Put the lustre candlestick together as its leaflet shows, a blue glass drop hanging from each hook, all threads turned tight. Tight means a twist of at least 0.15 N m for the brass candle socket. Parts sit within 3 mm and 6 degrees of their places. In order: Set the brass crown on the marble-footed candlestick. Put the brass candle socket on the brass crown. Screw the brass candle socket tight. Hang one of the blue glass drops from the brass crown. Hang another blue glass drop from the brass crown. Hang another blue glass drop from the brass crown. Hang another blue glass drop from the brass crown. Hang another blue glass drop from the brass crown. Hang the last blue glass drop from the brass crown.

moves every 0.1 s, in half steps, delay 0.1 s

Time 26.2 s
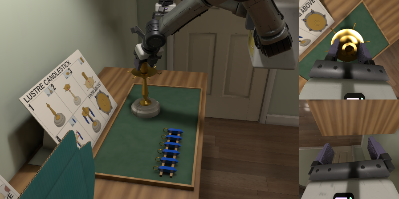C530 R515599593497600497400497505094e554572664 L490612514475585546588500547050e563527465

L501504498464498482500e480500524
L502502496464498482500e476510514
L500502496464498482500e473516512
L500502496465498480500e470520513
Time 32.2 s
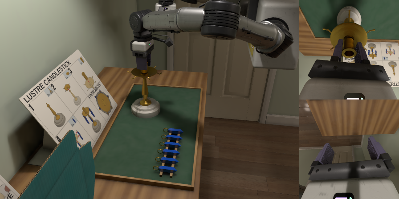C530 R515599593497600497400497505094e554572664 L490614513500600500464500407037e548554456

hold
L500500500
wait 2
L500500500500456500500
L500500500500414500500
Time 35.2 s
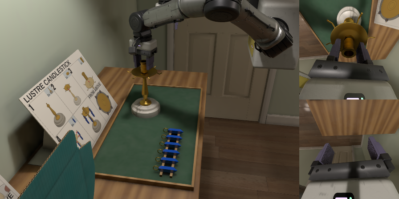C530 R515599593497600497400497505094e554572664 L490614513500600501410500543044e550541464

L500500500500394500500
L500500500500400500500e504478520
L500498500500436500500
hold
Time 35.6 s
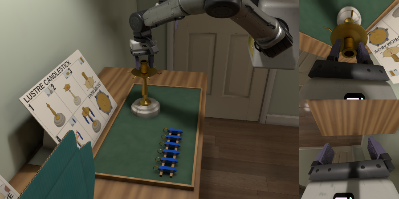C530 R515599593497600497400497505094e554572664 L490614513500600500405500468044e551538466

hold
L500500500500500500460
L500500500500500500460
L500500500500500500460
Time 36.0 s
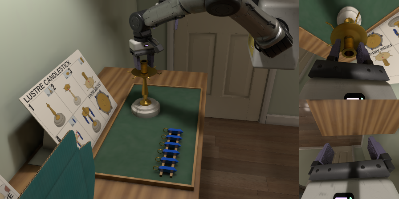C530 R515599593497600497400497505094e554572664 L490614513500600500409500458044e551538466

L500500500500500500462
hold
hold
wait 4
L499500502500546500500
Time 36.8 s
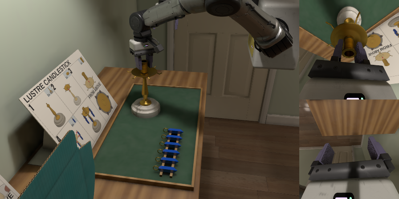C530 R515599593497600497400497505094e554572664 L490614513500600500409500457033e551538466

L499500502500590500500
L500500500500608500500e493530477
L500500500500608500500
L499500502500610500500
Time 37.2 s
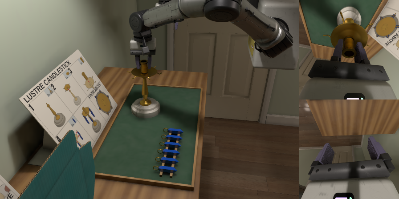C530 R515599593497600497400497505094e554572664 L490614513500600500402500518033e550541464

L499500502500610500500e494528484
L499500502500608500500
L499500502500608500500
L499500502500610500500e495524487
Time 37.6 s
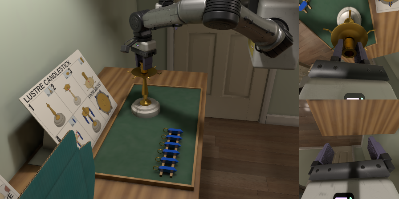C530 R515599593497600497400497505094e554572664 L490614513500600500445500583033e549547460

L499500502500610500500
L499500502500610500500
L499500502500610500500e495520491
L499500502500610500500
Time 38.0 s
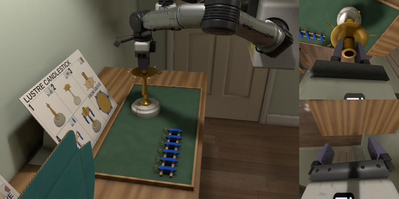C530 R515599593497600497400497505094e554572664 L490614513500600500521500598033e548551458

L499500502500610500500
L499500502500610500500e499500502
L499500502500608500500
L499500502500608500500
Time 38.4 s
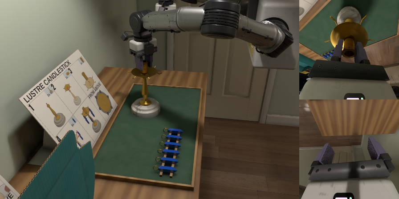C530 R515599593497600497400497505094e554572665 L490614513500600500585500552033e548554456

L499500502500610500500e499500502
L499500502500610500500
L499500502500610500500
L499500502500610500500e499496502
